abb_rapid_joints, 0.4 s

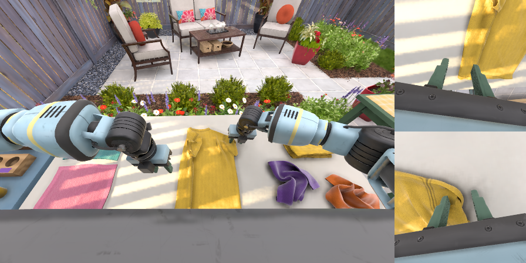R joints 91 36 -93 89 -115 70 62, 544 -196 803, 18 1 -98, -7 -100 -2, 42. L joints 105 44 -98 131 -100 74 84, 347 119 922, 0 -18 -98, -8 -98 18, 44. Torso joints 454. Base. Head 0 52. Camera 160 0 1363, 62 0 -78, 0 -100 0
T_ROB_R: MoveAbsJ [90.6,36.3,-92.5,89.4,-115.2,69.6,62.3], vmax, fine, tool0;
T_ROB_R: g_MoveTo 41.7;
T_ROB_L: MoveAbsJ [105.5,43.5,-97.5,131.1,-100.1,74.0,83.6], vmax, fine, tool0;
T_ROB_L: g_MoveTo 43.6;
Set_torso [454.0];
Set_base [0.0,0.0,0.0];
Set_head [-0.1,51.5];

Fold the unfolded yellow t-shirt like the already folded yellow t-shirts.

T_ROB_R: MoveAbsJ [89.8,35.9,-92.7,88.3,-115.7,68.7,62.0], vmax, fine, tool0;
T_ROB_L: MoveAbsJ [105.5,43.5,-97.5,131.0,-100.1,74.0,83.5], vmax, fine, tool0;
Set_base [0.0,-0.1,0.0];
Set_head [0.1,51.5];
